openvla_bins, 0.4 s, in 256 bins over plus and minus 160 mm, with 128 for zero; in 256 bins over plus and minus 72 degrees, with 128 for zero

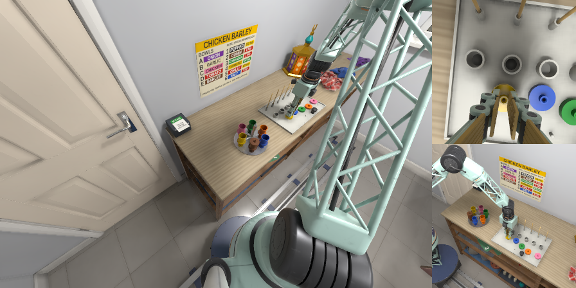R 515 -215 990, 0 58 82, 78 -51 36, 15. Base. Camera 735, 0 -58 -82

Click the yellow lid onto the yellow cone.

95 122 83 128 128 128 11 128 128 128
